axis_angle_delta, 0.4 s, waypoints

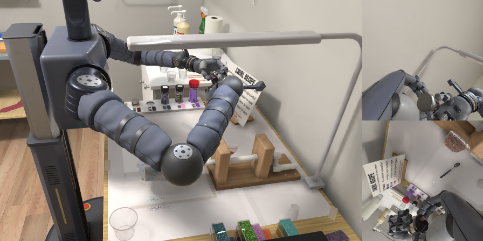R 500 -29 326, 5 99 12, 3 11 -99, 31, tips 14 22 124, 24 67 125, 6 68 125, -10 43 56, -22 42 51. L 502 4 331, -6 -99 -12, -96 9 -27, 32, tips 15 -22 124, 24 -69 125, 7 -69 125, -10 -43 56, -22 -42 51. Base. Camera 169 -966 811, 18 81 -56, 98 -19 3

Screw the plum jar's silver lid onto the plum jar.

right position: 0.0 0.0 0.0; rotation: 0.06 0.99 0.12 27.6; gripper: 1.6; thumb: 0.2 1.8 -0.4; index: -0.1 -0.9 -0.2; middle: 0.1 -0.8 -0.2; ring: 0.0 -0.1 0.1; little: 0.0 0.0 0.0
left position: 0.1 0.1 0.0; rotation: -0.07 -0.99 -0.11 27.5; gripper: 1.7; thumb: 0.3 -3.1 -1.0; index: -0.3 1.7 -0.5; middle: -0.1 1.5 -0.6; ring: 0.0 0.0 0.0; little: 0.1 0.0 0.1
